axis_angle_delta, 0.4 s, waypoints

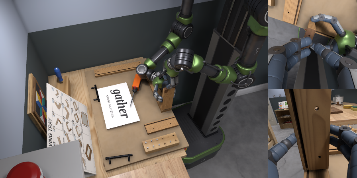R 349 86 982, 16 99 0, 99 -16 0, 53, tips 0 -35 145, 12 35 146, -12 35 146. L 349 83 1088, 0 1 -100, 11 -99 -1, 4, tips 0 11 145, 12 -10 146, -12 -10 146. Base. Camera 798 699 1951, -25 -59 -77, -91 41 -3

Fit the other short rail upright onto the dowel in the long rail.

right position: 0.0 0.0 -0.1; rotation: -0.49 -0.83 0.25 0.1; gripper: 5.8; thumb: 0.0 -0.3 0.0; index: 0.0 0.3 0.0; middle: 0.0 0.3 0.0
left position: 0.0 0.0 0.0; gripper: 0.5; thumb: 0.0 0.0 0.0; index: 0.0 0.0 0.1; middle: 0.0 -0.1 0.0
base: 0.0 0.0 0.0
